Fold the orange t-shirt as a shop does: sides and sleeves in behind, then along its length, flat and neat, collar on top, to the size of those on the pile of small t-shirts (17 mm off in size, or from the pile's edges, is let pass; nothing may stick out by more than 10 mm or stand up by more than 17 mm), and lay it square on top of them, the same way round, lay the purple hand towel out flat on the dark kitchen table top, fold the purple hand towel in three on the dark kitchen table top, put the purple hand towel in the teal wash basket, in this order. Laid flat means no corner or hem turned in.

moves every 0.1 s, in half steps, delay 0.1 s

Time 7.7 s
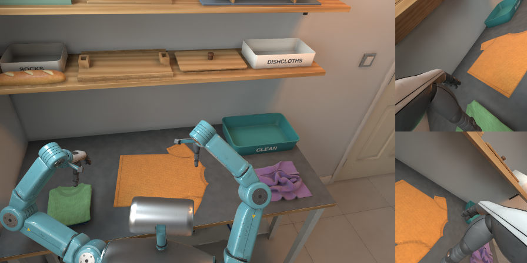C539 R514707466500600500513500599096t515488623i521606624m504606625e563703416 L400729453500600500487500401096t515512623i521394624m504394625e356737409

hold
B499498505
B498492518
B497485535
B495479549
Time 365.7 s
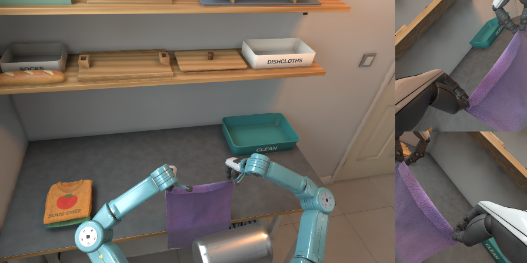C539 R548730456499600507454494589000t516536625i521550626m504550625e625717421 L488730442499600506498506400000t515462625i521450625m505448626e434717379

R490542548493500498500 L490542548493500498500
R490540548495500498500 L489540547493500498500
R489538547493500498500 L489538547493500498500
R489538547493500498500 L489538547494500500500
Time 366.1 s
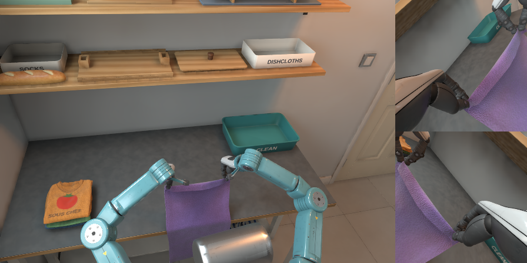C539 R546739466500600501454499589000t516536625i521550626m504550625e621722424 L486739452500600500498500400000t515462625i521450625m505448626e436722383

R489538547493500498500 L489538547494500500500
R491536544495500498500 L489536545495500498500
R492536541496500500500 L490536542495500498500
R492536541496500500500 L491536540495500498500
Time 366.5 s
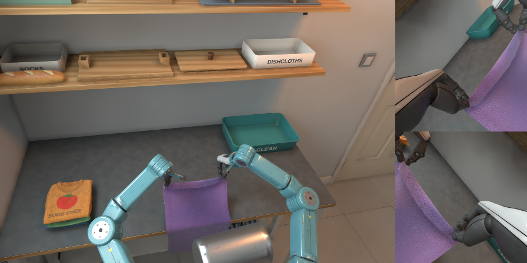C539 R543748476501600495454505589000t516536625i521550626m504550625e614727427 L484748462501600495498495400000t515462625i521450625m505448626e440727388

R491536540493500498500 L491536540494500500500
R492534537 L490534538496500500500
R493534534496500500500 L492534535496500500500
R493534534496500500500 L493532534496500500500
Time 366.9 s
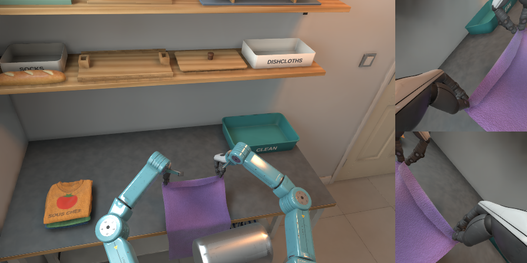C539 R542755483502600491454509588000t516536625i521550626m504550625e609729428 L482755469502600491498491400000t515462625i521450625m505448626e444729391

R493532534496500500500 L493532532496500500500
R492532531496500500500 L494532530495500498500
R493528526497500499500 L493528528
R497516516 L495518517
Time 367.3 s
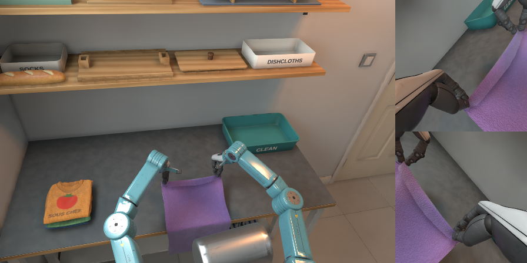C539 R540762491503599487454513588000t516536625i521550626m504550625e601732429 L480762477503599487498487401000t515462625i521450625m505448626e450733395

R500506506 L500506504500500500500
hold
L500498500
hold
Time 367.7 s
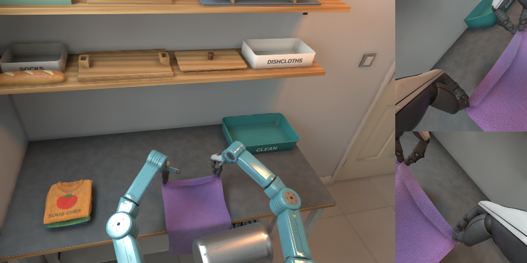C539 R540763492503599487454513588000t516536625i521550626m504550625e601733429 L480763477503599487498487401000t515462625i521450625m505448626e451733396

hold
R502498499 L500498500
R502496499 L500496500
hold
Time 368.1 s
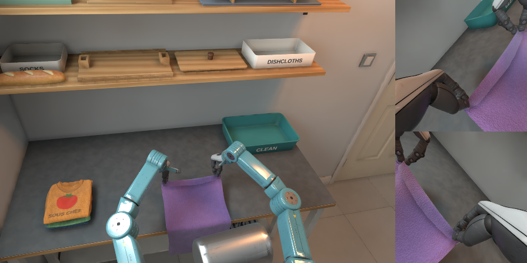C539 R540763491503599487454513588000t516536625i521550626m504550625e601733429 L480763478503599487498487401000t515462625i521450625m505448626e451733396

hold
hold
hold
hold
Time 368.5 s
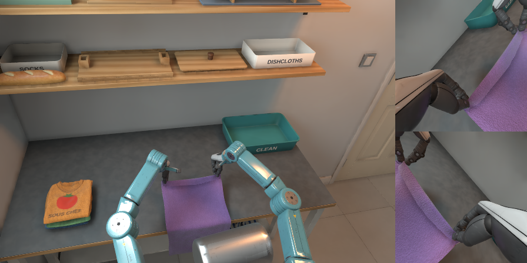C539 R540763491503599487454513588000t516536625i521550626m504550625e601733429 L480763478503599487498487401000t515462625i521450625m505448626e451733396

hold
hold
hold
hold
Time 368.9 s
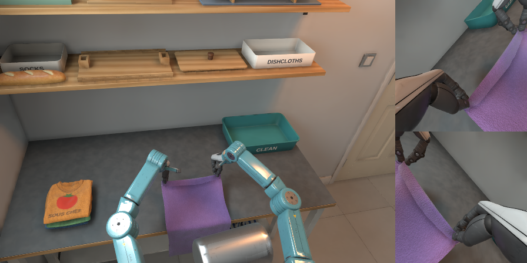C539 R540763491503599487454513588000t516536625i521550626m504550625e601733429 L480763478503599487498487401000t515462625i521450625m505448626e451733396

hold
hold
hold
hold
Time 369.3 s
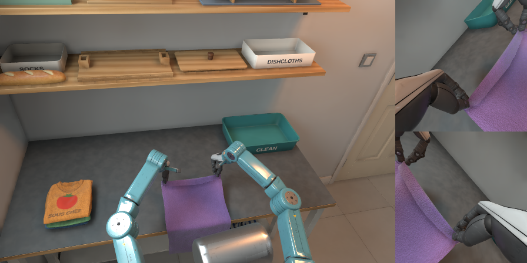C539 R540763491503599487454513588000t516536625i521550626m504550625e601733429 L480763478503599487498487401000t515462625i521450625m505448626e451733396

hold
hold
hold
hold
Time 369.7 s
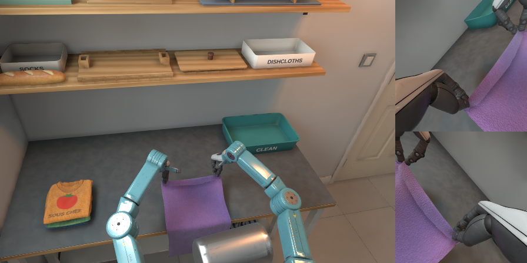C539 R540763491503599487454513588000t516536625i521550626m504550625e601733429 L480763478503599487498487401000t515462625i521450625m505448626e451733396

hold
hold
hold
hold
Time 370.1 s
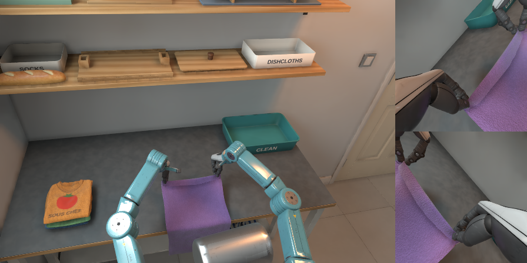C539 R540763491503599487454513588000t516536625i521550626m504550625e601733429 L480763478503599487498487401000t515462625i521450625m505448626e451733396

hold
hold
hold
hold
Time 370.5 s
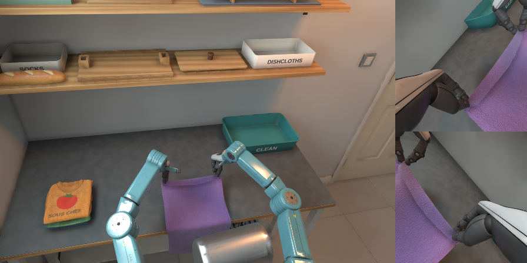C539 R540763491503599487454513588000t516536625i521550626m504550625e601733429 L480763478503599487498487401000t515462625i521450625m505448626e451733396

hold
hold
hold
B505500500
B515500500
